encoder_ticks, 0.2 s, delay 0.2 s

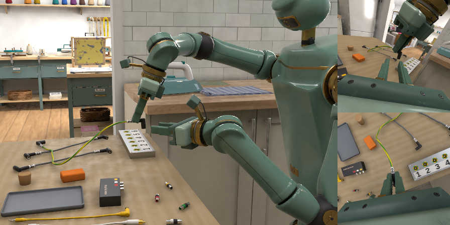R joints 125 1 -101 66 -119 96 -142, 662 2 946, 36 -2 -93, -4 -100 1, 9. L joints 32 14 -12 123 -148 58 -29, 602 71 932, 73 -68 -8, -68 -73 6, 24. Torso joints 177. Camera 687 1070 1192, -11 -97 -21, -99 11 1
3467,2057,895,2800,700,3141,435,9,2410,2212,1914,3453,368,2713,1715,24,177

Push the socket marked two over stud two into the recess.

3439,2247,891,2980,623,3081,463,0,2373,2285,1993,3521,447,2743,1716,24,177
